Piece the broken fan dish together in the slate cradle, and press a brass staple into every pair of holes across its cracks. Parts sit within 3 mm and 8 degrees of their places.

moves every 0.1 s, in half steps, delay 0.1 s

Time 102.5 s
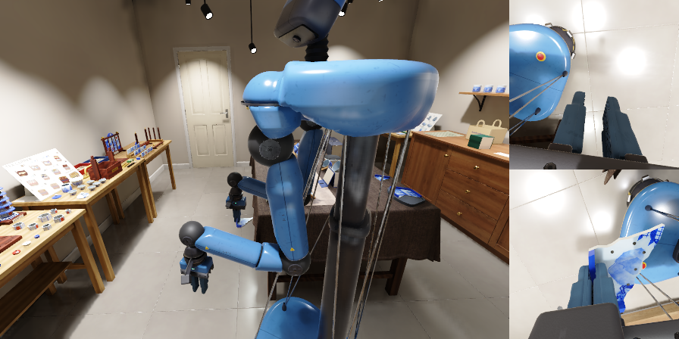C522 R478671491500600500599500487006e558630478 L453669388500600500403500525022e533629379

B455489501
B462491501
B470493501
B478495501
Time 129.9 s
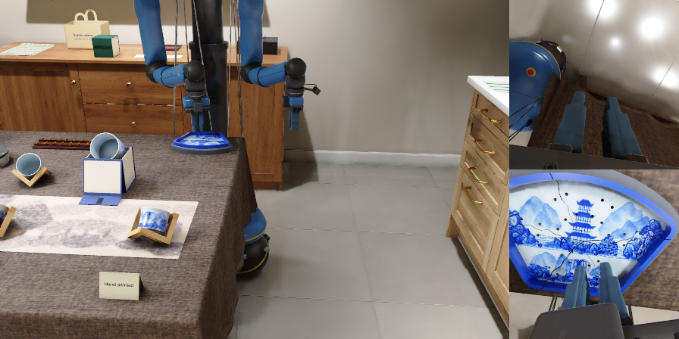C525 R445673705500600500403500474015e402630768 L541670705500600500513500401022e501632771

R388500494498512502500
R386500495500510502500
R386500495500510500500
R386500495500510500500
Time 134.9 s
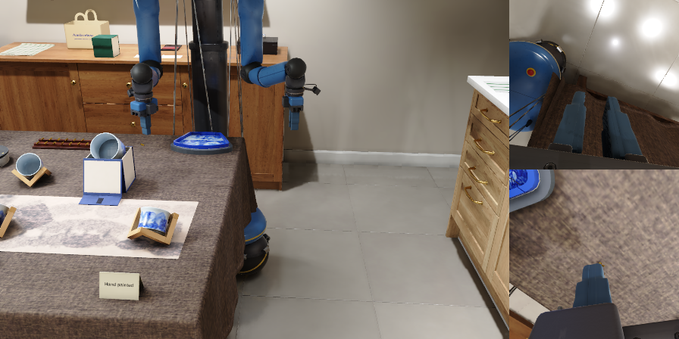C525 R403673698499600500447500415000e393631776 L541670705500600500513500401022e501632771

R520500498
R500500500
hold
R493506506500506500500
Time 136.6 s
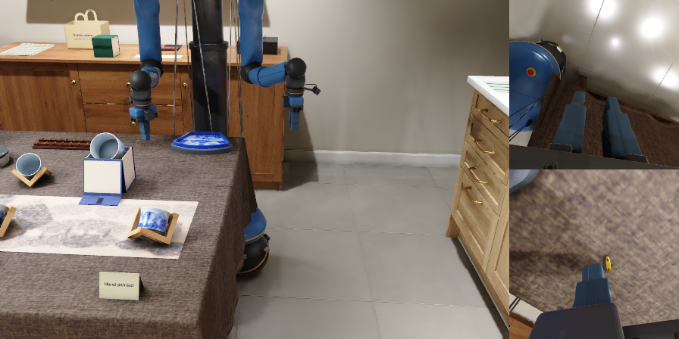C525 R398681704500600500433500426000e393632784 L541670706500600500513500401022e501632771

R500522500500496500500
R497516497
R494504493
R494498491
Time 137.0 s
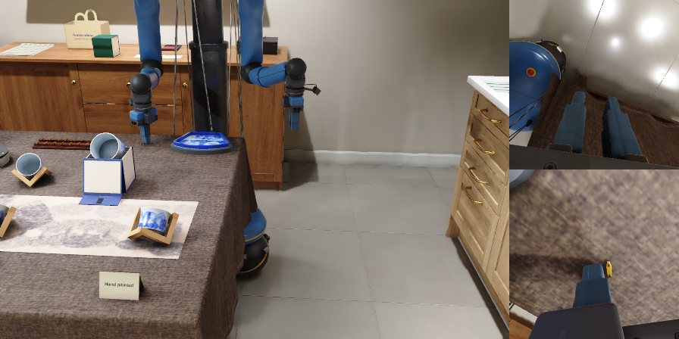C525 R397685704500600500435500424000e393632783 L541670705500600500513500401022e501632771

R494498493
R494500493
R494498493
R497490497
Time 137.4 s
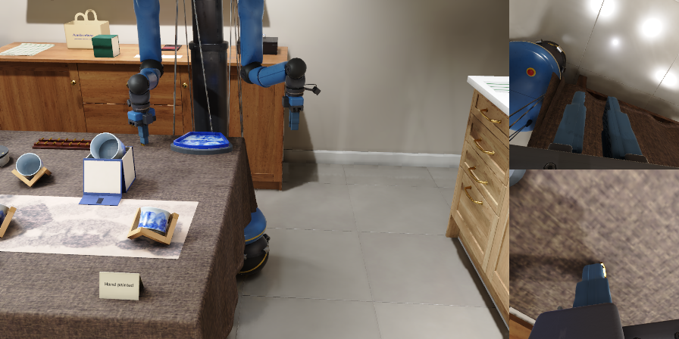C525 R396685702500600500435500424000e393632781 L541670705500600500513500401022e501632771

R500482498
R500486500
hold
hold
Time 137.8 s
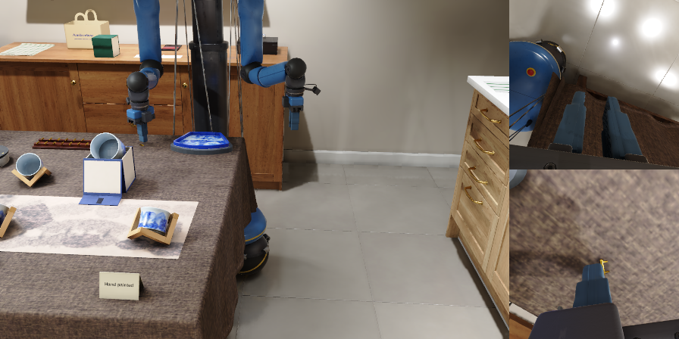C525 R396682702500600500435500424000e393632781 L541670705500600500513500401022e501632771

hold
hold
R500498498498480500532
R500494498498456500500
R498492498500438500500
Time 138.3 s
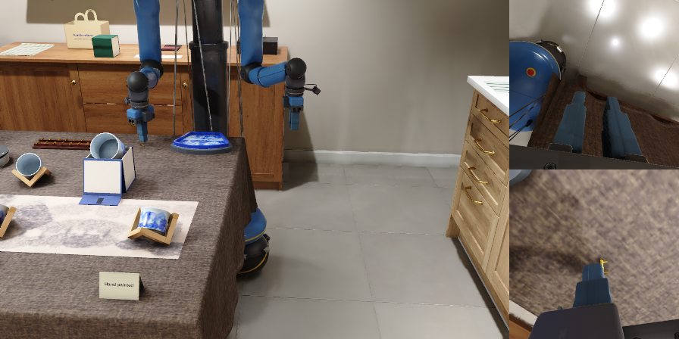C525 R395682702500600500443500418000e393632781 L541670705500600500513500401022e501632771

R497490497500428500500
R497490497500422500500
R497490497500422502500
R497490497500422502500
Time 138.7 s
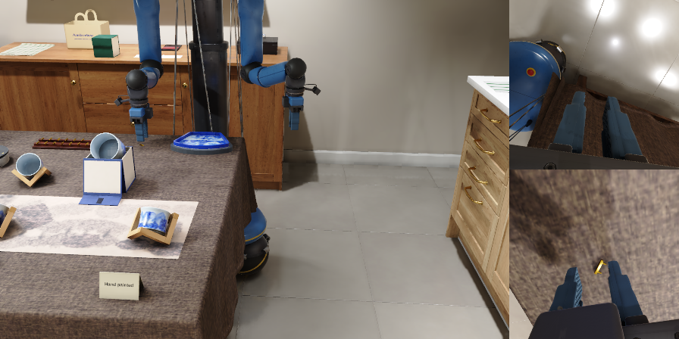C525 R395679701500600500502500400032e393632780 L541670705500600500513500401022e501632771

R498490498500420500500
R498490498500420500500
R497490497500424500500
R497490497500436500500
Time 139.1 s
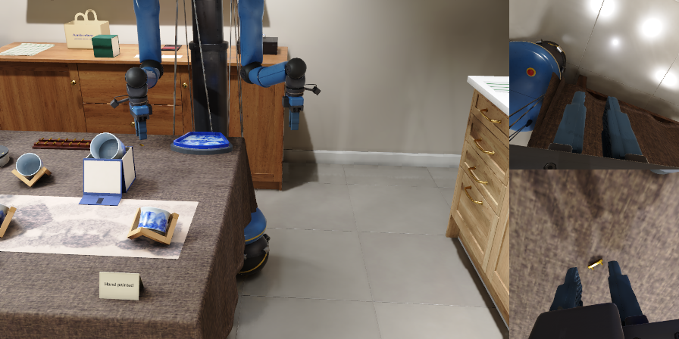C525 R394677700500600500558500419032e393632779 L541670705500600500513500401022e501632771

R498492498500450500500
R498496498500472500500
hold
R500500500
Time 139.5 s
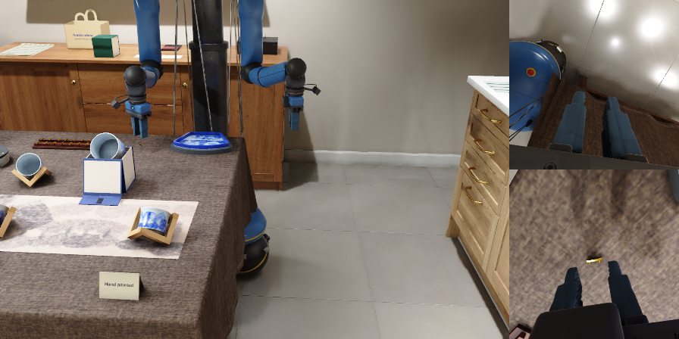C525 R394676700500600500576500435032e393632779 L541670705500600500513500401022e501632771

R500500500500500500500
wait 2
R500496500493500506500
R500494498487500513500
R498496498480502519500
R496498499474502522500
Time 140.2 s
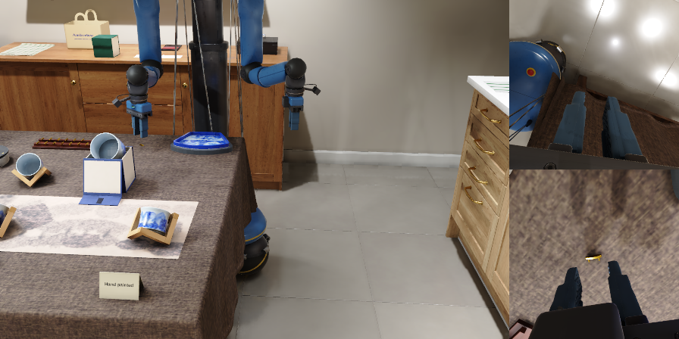C525 R394676699493600493576501435032e393632783 L541670705500600500513500401022e501632771

R495498497472500523500
R497498497472500523500
R497498497473500525500
R497496497473502525500
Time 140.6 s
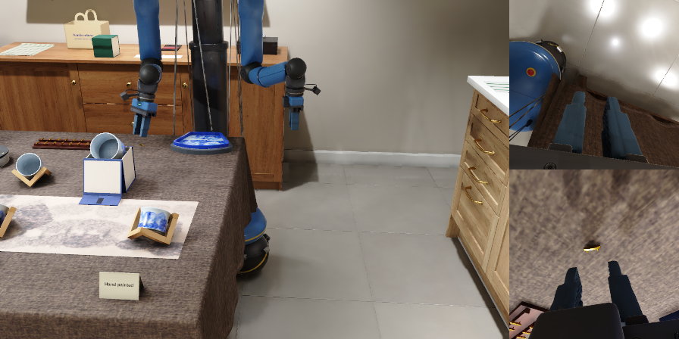C525 R393675699478594475575500434032e391631791 L541670706500600500513500401022e501632771

R497500497472502523500
R497506497474500522500
R498514498478500519500
R498522498483500514500
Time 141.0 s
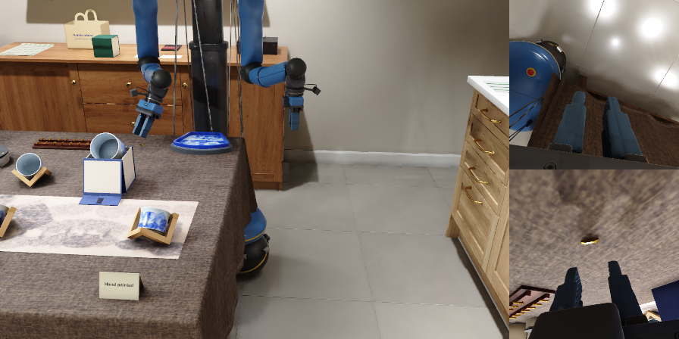C525 R392676698460580456575501434032e385630799 L541670706500600500513500401022e501632771

R498530500490500508500
R500532500
R500526500
R500516500
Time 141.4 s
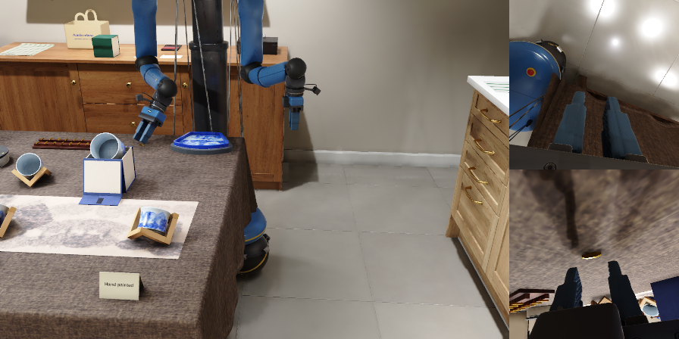C525 R392682698456575450575500433032e384629799 L541670705500600500513500401022e501632771

hold
hold
R500500500500500500468
hold
hold
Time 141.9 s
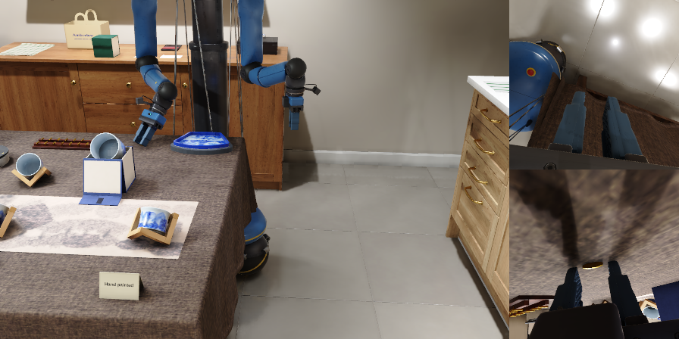C525 R392684698456575451575500433032e384629799 L541670705500600500513500401022e501632771

hold
hold
hold
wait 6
R498484500
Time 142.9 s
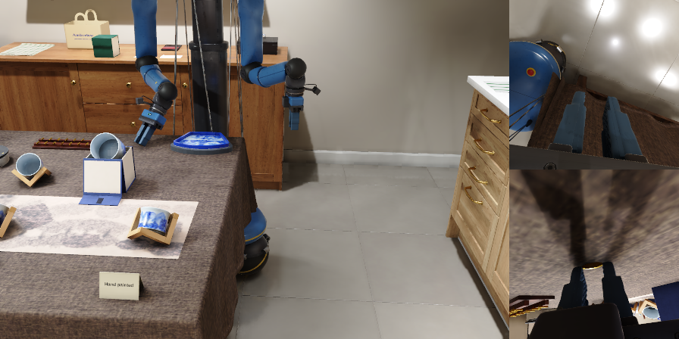C525 R392684698456575451575500433021e384629799 L541670705500600500513500401022e501632771

R498470500
R500460500
R498456500502500498500
R482454502503506487500
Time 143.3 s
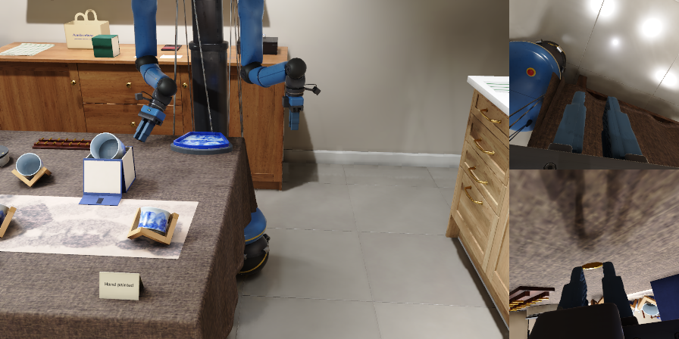C525 R392678698456575450575500433021e384629799 L541670705500600500513500401022e501632771

R462458502503514475500
R442476505506522462500
R429494505508528455500
R427502504510532455500
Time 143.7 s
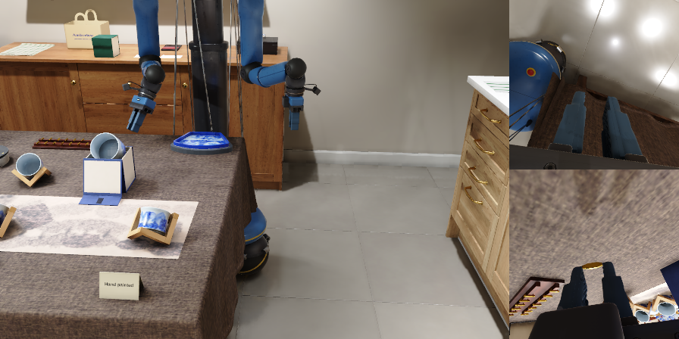C525 R382670699469586458564486425021e392629802 L541670706500600500513500401022e501632771

R427504504513532456500
R428504506517532457500
R426502506519534457500
R426502506521536458500
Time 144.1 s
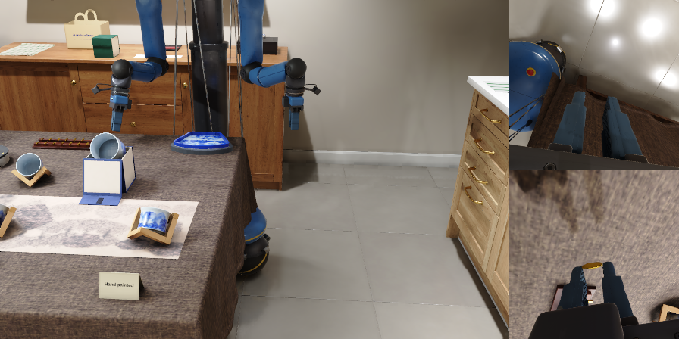C525 R368671700489595471541477412021e396631792 L541670706500600500513500401022e501632771

R426504508524534462500
R426518508527534463500
R429532505527534465500
R440534505525528472500
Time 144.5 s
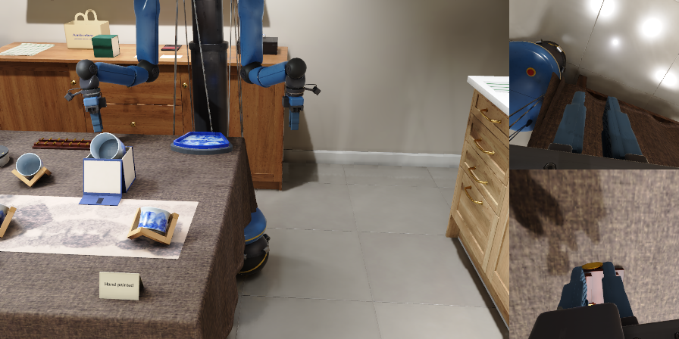C525 R350674702517598489506488401021e384630769 L541670705500600500513500401022e501632771

R454528504520522479500
R476516503510512490500
hold
R500498502
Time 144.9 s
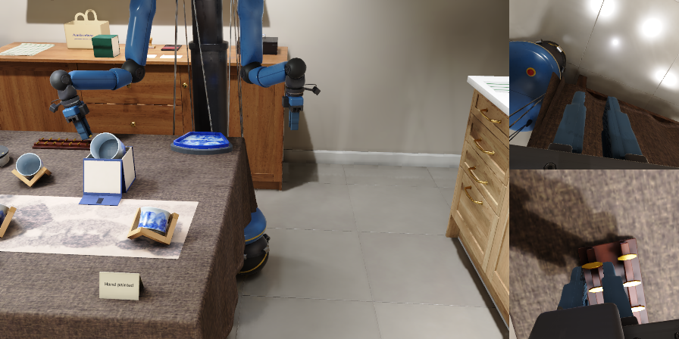C525 R341679702530595497492500400021e377629764 L541670705500600500513500401022e501632771

R500498500500500500500
hold
hold
hold
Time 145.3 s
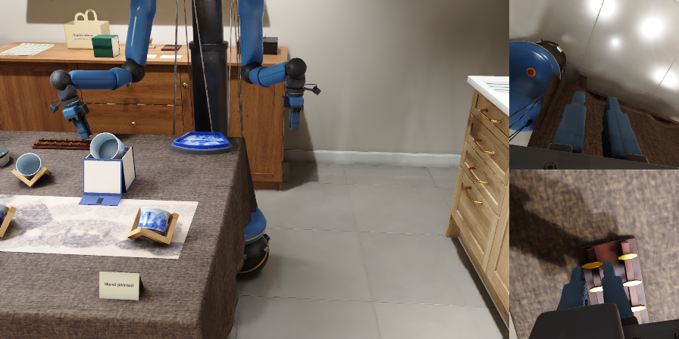C525 R342679702530595497492500400021e377628763 L541670705500600500513500401022e501632771

R500508500
R502514502
R502516502
R500512500
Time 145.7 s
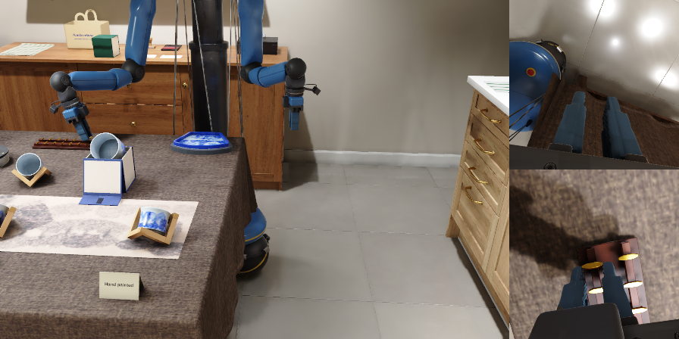C525 R342681703530595498492500400021e377629764 L541670705500600500513500401022e501632771

hold
hold
R500500500
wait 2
R500500500500500500510
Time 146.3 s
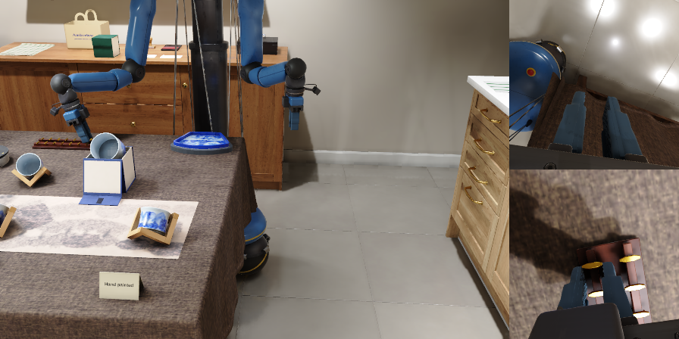C525 R342682702530595497492500400021e377629764 L541670705500600500513500401022e501632771

R500500500500500500507
hold
hold
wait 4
R500482500
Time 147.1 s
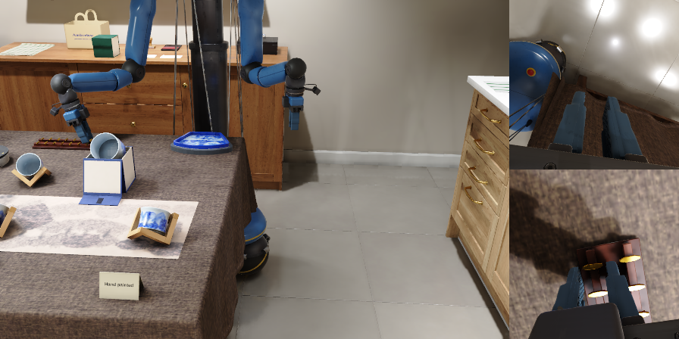C525 R342682702530595497492500400028e377629764 L541670705500600500513500401022e501632771

R500466500
R500466500
R500472502502504502487
R502476500507520503500
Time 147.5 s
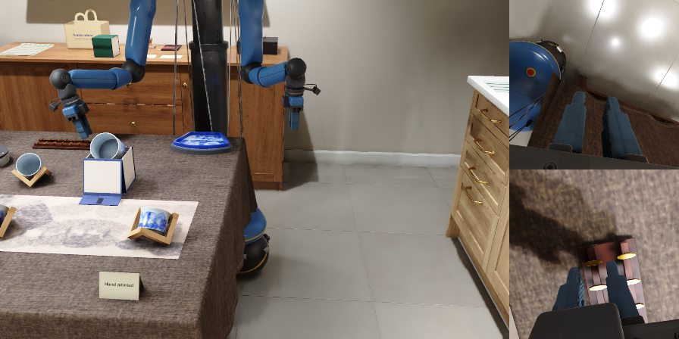C525 R342676702529596497492500400028e377628763 L541670705500600500513500401022e501632771

R504478499511538506500
R504486499517558511500
R504496499519570512500
R504500499517576513500
